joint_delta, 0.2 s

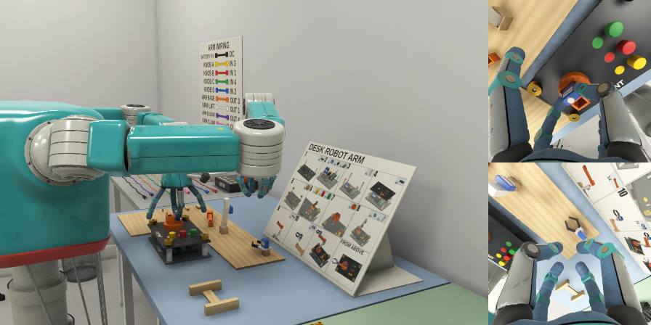R joints 80 47 -58 92 -91 99 -21, 500 -173 160, 0 5 -100, -15 -99 -5, 29, tips 0 -21 123, 21 0 123, 0 21 123, -21 0 123. L joints 88 26 -76 104 -93 88 -5, 365 10 82, 0 2 -100, -19 -98 -2, 17, tips 0 16 122, 76 0 121, 0 -15 122, -76 0 122. Torso joints 379. Base. Camera -148 -1095 450, 54 82 -19, 83 -55 -1

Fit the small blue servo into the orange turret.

R500500500500500500500501t500500500i500500500m500500500r500500500 L496498495499494496500485t500486492i500500500m500520489r500500500 B500500500
